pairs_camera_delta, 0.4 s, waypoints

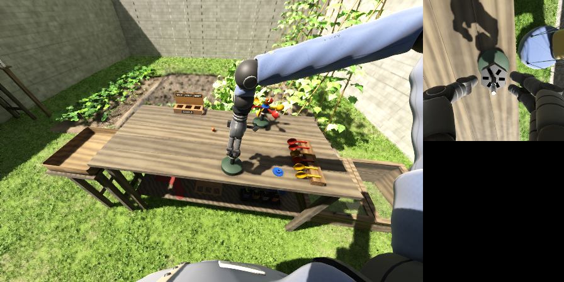R 118 31 713, 0 71 70, -34 66 -67, 65, tips 0 -45 176, 15 43 178, -15 43 178. Base. Camera 1509, 0 -72 -70

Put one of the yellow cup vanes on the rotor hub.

position x=-1 y=-69 z=-70 rotation rx=-0.1 ry=+0.0 rz=+0.0 grip=+1 thumb thumb_x=+0 thumb_y=+0 thumb_z=+0 index index_x=+0 index_y=+0 index_z=+0 middle middle_x=+0 middle_y=+0 middle_z=+0 | base forward=+0 left=+0 turn_left=-0.1
